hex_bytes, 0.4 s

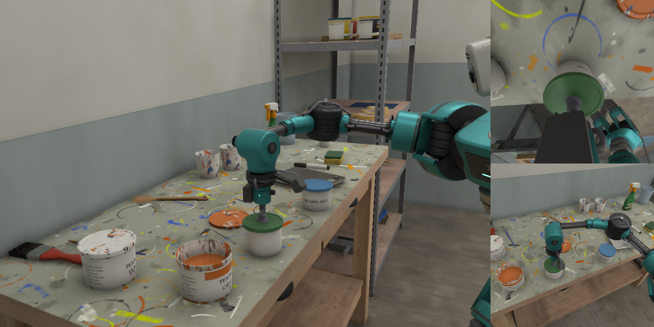R 27 401 894, 0 100 0, 32 0 95, 0. Camera 468, -1 28 96, 100 3 0

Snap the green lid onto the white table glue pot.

8038008327F37F9800FFF
